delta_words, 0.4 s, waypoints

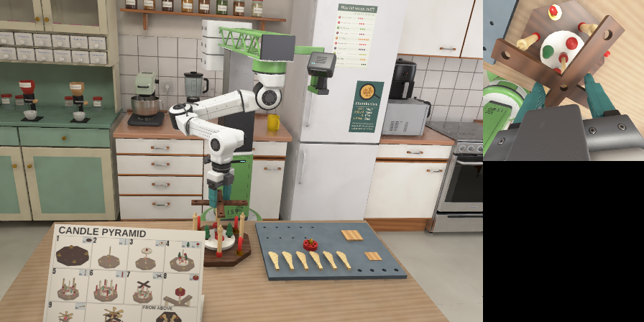R -41 631 1219, 0 100 0, -63 0 -78, 63. Base. Camera 834, 2 36 93, 100 -6 0

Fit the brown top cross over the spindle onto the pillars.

R down 28 cw 1 close 10 B500500500
